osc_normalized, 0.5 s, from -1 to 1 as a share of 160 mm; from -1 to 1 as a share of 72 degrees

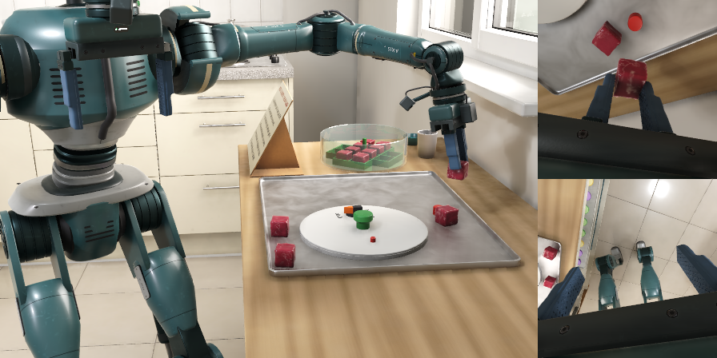R 471 -94 327, 0 0 -100, 0 -100 0, 110. L 446 605 126, 22 7 -97, -33 94 0, 29. Base. Camera 1234 -374 492, -79 52 -31, 56 83 -2

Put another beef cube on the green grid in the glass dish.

[0.000, 0.000, 0.000, 0.000, 0.000, 0.000, -1.00, -0.661, 0.351, 0.001, -0.002, 0.003, 0.006, 0.47, 0.000, 0.000, 0.000]
